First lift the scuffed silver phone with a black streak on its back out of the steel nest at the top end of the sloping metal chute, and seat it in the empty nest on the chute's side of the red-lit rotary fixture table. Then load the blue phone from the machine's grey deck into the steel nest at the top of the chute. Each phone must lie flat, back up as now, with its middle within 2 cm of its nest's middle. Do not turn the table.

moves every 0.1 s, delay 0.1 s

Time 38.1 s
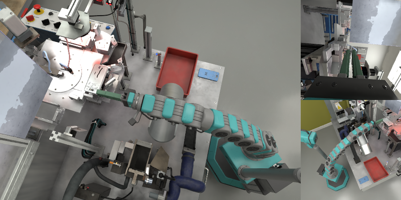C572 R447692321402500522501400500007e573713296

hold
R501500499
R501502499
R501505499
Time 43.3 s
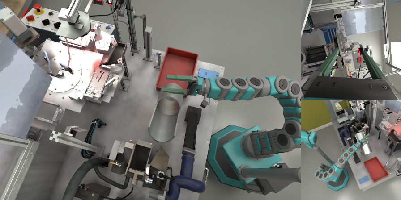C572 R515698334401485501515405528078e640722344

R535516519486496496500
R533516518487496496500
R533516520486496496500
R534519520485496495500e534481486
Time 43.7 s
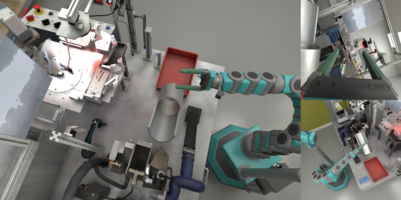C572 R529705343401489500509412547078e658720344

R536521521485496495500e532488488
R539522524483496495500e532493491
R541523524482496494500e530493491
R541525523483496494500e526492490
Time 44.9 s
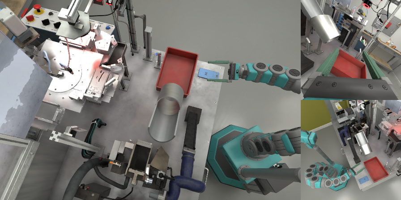C572 R572744371401511507503464593078e690719334

R523543519487508491500
R524543520487509491500
R524543519487509492500
R524544518487509492500
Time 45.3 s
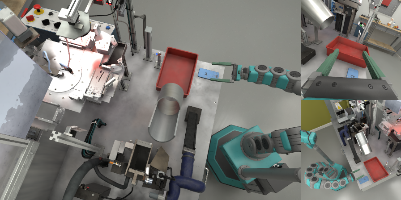C572 R583763379404524517513481597078e693720333

R522542517488508492500
R520536515490507493500
R516529512491506494500
R511520508493505496500
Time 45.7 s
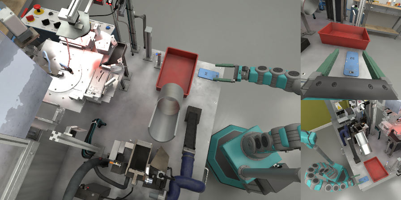C572 R592780387410536523523496597078e693721335

R507512504496503497500
R503505501
hold
hold
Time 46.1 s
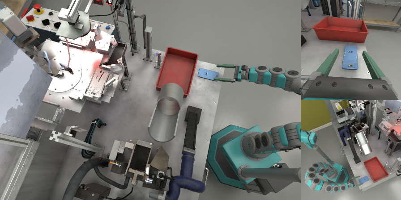C572 R594785388412540524527500596078e692721337

hold
hold
hold
R499500500
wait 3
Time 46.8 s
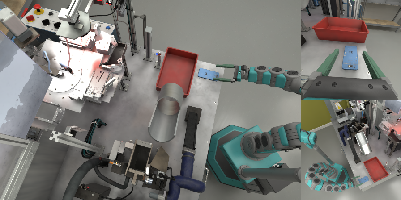C572 R594785388412540524527500596078e692721337

R496504501
R492509502
R488516504
R486520506
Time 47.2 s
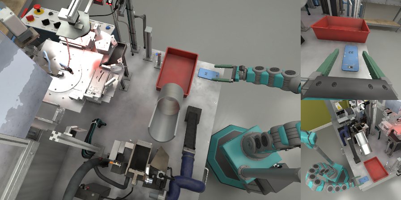C572 R591789389412540524526500596078e692726342

R487519505
R491516503501500499500
R496511502
R498504500500500500500
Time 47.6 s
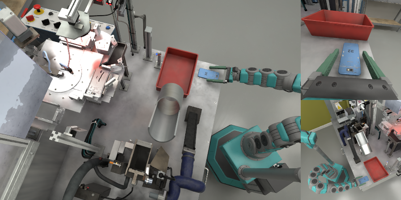C572 R586797391412541524526500597078e692734348

hold
R500500500
R500500500500500500460
R500499500500500500460
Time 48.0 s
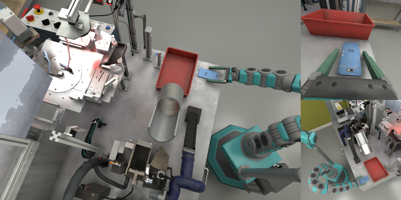C572 R586797391412541524526500597078e692734349

R501499499500500500460
hold
R500499500500500500460
R500499500500500500460
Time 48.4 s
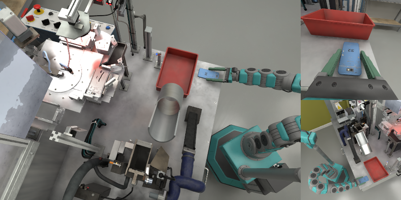C572 R586797391412541524526500597062e692734348

R500499500500500500490
R500499499501500500490
R500499499501500500490
hold
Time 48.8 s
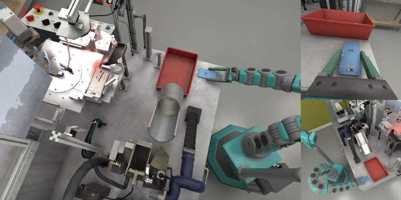C572 R586797391412541524526499597061e692735348

hold
hold
hold
hold
